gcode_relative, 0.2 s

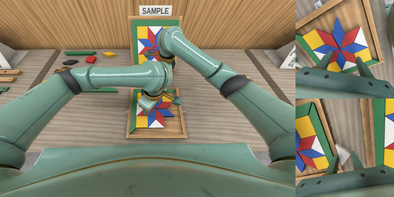R 497 -87 65, -1 2 -100, 100 -3 -1, 37. L 321 -25 73, 1 0 -100, -77 64 -1, 72. Base. Camera 140 -1 485, 48 -1 -88, -2 -100 0

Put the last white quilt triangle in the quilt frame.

T1 G91 G1 X-11.2 Y-13.1 Z3.9 A-0.4 B-0.2 C8.1 S0.4
T2 G91 G1 X5.5 Y48.5 Z5.0 A0.2 B0.2 C4.6 S72.2
